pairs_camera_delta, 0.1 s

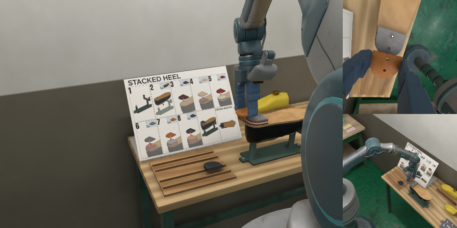R 250 -5 835, 10 97 21, 31 17 -93, 57. Camera 1345, -4 -91 -41

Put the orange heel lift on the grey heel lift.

position x=+18 y=-2 z=+6 rotation rx=-0.1 ry=-0.9 rz=-0.4 grip=-6
